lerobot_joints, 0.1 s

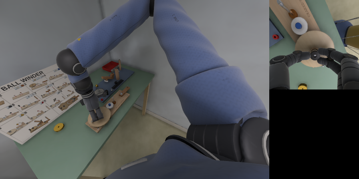R joints 115 16 -109 132 -66 11 25, 499 31 66, -1 1 -100, -100 2 1, 19, tips 0 -21 158, 15 19 160, -15 20 160. Torso joints 588. Base. Camera 129 -41 577, 63 -32 -70, -45 -89 0
{"j1.pos": 115.4, "j2.pos": 16.5, "j3.pos": -108.6, "j4.pos": 131.7, "j5.pos": -65.5, "j6.pos": 11.3, "j7.pos": 25.0, "grip.pos": 12, "thumb_x.pos": 0.0, "thumb_y.pos": -21.4, "thumb_z.pos": 157.9, "index_x.pos": 15.2, "index_y.pos": 19.3, "index_z.pos": 159.9, "middle_x.pos": -15.2, "middle_y.pos": 20.1, "middle_z.pos": 160.0, "t1.pos": 588.3, "forward.pos": 0.0, "left.pos": 0.0, "turn_left.pos": 0.0}

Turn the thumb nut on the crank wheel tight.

{"j1.pos": 114.6, "j2.pos": 16.8, "j3.pos": -107.9, "j4.pos": 131.9, "j5.pos": -66.2, "j6.pos": 10.8, "j7.pos": 49.0, "grip.pos": 3, "thumb_x.pos": 0.0, "thumb_y.pos": -14.9, "thumb_z.pos": 154.8, "index_x.pos": 15.2, "index_y.pos": 14.1, "index_z.pos": 157.6, "middle_x.pos": -15.2, "middle_y.pos": 13.7, "middle_z.pos": 157.0, "t1.pos": 590.3, "forward.pos": 0.0, "left.pos": 0.0, "turn_left.pos": 0.0}
